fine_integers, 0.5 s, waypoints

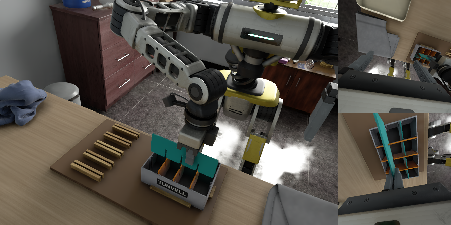R 463 -70 873, 0 0 -100, -100 5 0, 2. L 510 176 1080, 0 0 -100, 0 -100 0, 110. Base. Camera 858 -4 1311, -75 -26 -61, -39 92 9
46341,-7016,87256,21594,-22785,5,191,50953,17618,107992,31412,13,3,11000,0,0,0

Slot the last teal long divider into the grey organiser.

46363,-6939,84461,21689,-22845,-116,0,50950,17616,107997,31413,13,4,11000,1,-2,1
